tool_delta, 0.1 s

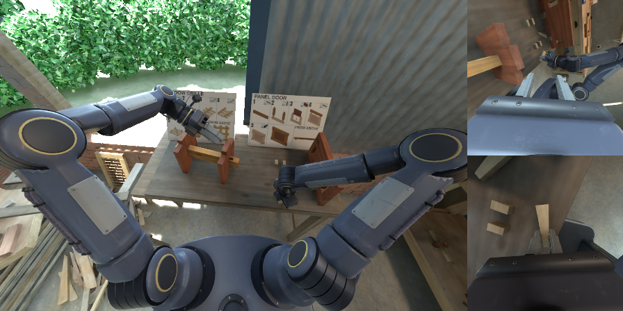R 225 679 282, 18 98 7, 34 0 -94, 16. L -58 416 413, 77 59 -22, 46 -77 -45, 46. Base. Camera 720, 0 78 62, 100 0 0

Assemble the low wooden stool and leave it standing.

R503495469501503497484 L500500500
